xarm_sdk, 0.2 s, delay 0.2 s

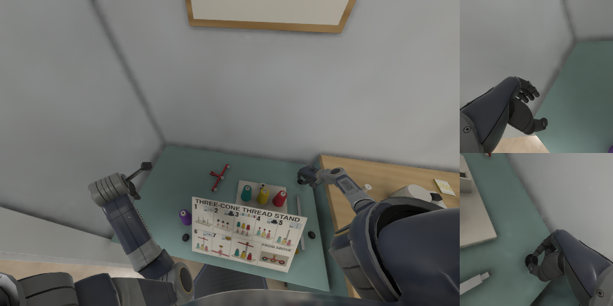R 461 -490 32, 0 0 -100, 96 26 0, 6, tips 15 31 124, 15 61 125, 6 44 65, -10 41 57, -21 40 52. L 422 318 256, 0 0 -100, -76 -64 0, 50, tips 15 -15 124, 21 -79 126, 4 -79 125, -12 -80 122, -27 -82 109. Base. Camera 108 -14 823, 61 -10 -78, -16 -99 0
right.set_servo_cartesian([461.1, -490.2, 32.4, 179.7, 0.0, 105.3])
right.set_gripper_position(56)
right.move_thumb(15.3, 31.1, 124.4)
right.move_index(15.4, 60.9, 125.5)
right.move_middle(6.3, 44.1, 64.9)
right.move_ring(-9.5, 40.9, 57.4)
right.move_little(-21.3, 40.2, 52.0)
left.set_servo_cartesian([422.0, 318.1, 256.3, 179.9, -0.1, -49.9])
left.set_gripper_position(439)
left.move_thumb(15.0, -14.6, 124.3)
left.move_index(21.0, -79.2, 125.5)
left.move_middle(4.2, -79.3, 125.2)
left.move_ring(-12.4, -80.0, 121.6)
left.move_little(-27.4, -82.2, 109.4)
base.move(0.0, 0.0, 0.0)

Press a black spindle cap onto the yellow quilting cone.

right.set_servo_cartesian([446.5, -438.8, 90.9, 179.8, -0.1, 113.6])
right.set_gripper_position(0)
right.move_thumb(16.0, 42.7, 120.8)
right.move_index(17.0, 48.8, 121.6)
right.move_middle(6.3, 45.0, 63.4)
right.move_ring(-10.2, 42.0, 56.4)
right.move_little(-21.4, 41.5, 50.7)
left.set_servo_cartesian([421.5, 318.3, 256.5, 180.0, -0.1, -49.9])
left.set_gripper_position(442)
left.move_thumb(15.1, -14.3, 124.4)
left.move_index(20.9, -79.1, 125.5)
left.move_middle(4.1, -79.5, 125.4)
left.move_ring(-12.5, -79.6, 121.6)
base.move(-0.1, 0.0, 0.0)
